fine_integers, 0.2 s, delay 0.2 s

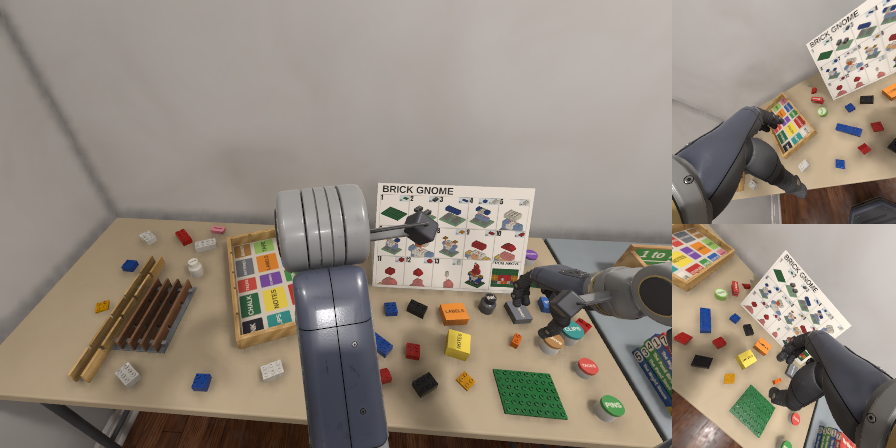R 386 -400 274, 0 0 -100, 100 0 0, 47, tips 15 16 124, 23 78 125, 6 78 125, -10 40 66, -21 39 60. L 427 -47 381, 0 0 -100, -100 0 0, 96, tips 15 12 123, 21 -106 124, 4 -106 125, -13 -107 122, -28 -104 102. Base. Camera 117 -13 761, 75 -12 -65, -15 -99 0
38617,-40024,27427,-22184,-22211,41,4728,1506,1563,12399,2346,7766,12521,598,7816,12487,-970,4047,6615,-2149,3902,5983,42662,-4694,38062,22210,-22191,-45,9600,1507,1202,12308,2109,-10567,12423,401,-10621,12530,-1253,-10688,12155,-2814,-10438,10221,0,0,0

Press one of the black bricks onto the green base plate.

38571,-40081,27448,-22196,-22193,20,4780,1519,1531,12403,2336,7772,12521,596,7836,12491,-971,4050,6623,-2134,3902,5992,42600,-4766,38113,22217,-22214,-32,9600,1507,1202,12308,2109,-10567,12423,401,-10621,12530,-1253,-10688,12155,-2814,-10438,10221,4539,6096,-534
